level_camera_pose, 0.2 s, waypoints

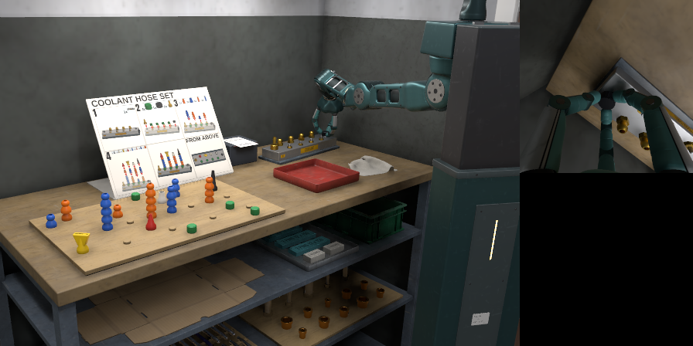R 266 485 2046, -7 97 24, -61 14 -78, 23, tips 0 -19 151, 17 10 152, -17 10 152. Base. Camera 548, 1 31 95, 100 -2 0
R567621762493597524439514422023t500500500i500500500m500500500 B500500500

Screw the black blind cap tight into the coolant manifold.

R567621762492597523441514421023t500499500i501500500m499500500 B501500500
